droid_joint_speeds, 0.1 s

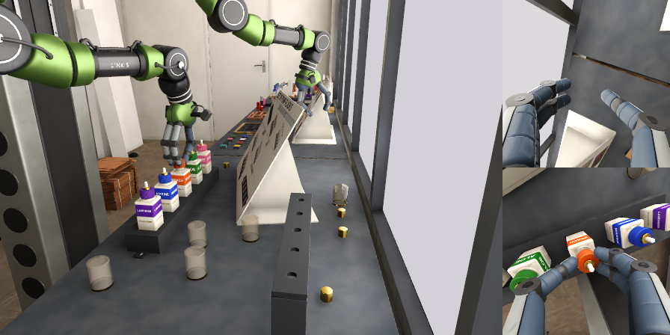R joints -64 -12 102 7 -64 164, 215 63 130, -5 -24 -97, -20 -95 24, 20, tips 0 -19 145, 12 18 146, -12 20 146. L joints 37 34 49 -7 -103 -29, 554 558 180, 34 -1 -94, -93 -17 -34, 40, tips 0 29 146, 12 -28 147, -12 -28 147. Torso joints 819. Base. Camera 550 -711 377, -18 93 -32, 98 18 -2

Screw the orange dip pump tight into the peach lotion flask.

[0.04, 0.00, 0.02, 0.49, -0.22, -1.20, 0.81, 0.000, -0.009, 0.001, 0.000, 0.023, 0.000, 0.000, 0.023, 0.000, 0.00, 0.00, 0.00, 0.00, 0.00, 0.00, 0.68, 0.000, 0.000, 0.000, 0.000, 0.000, 0.000, 0.000, 0.000, 0.000, 0.000, 0.000, 0.000, 0.00]
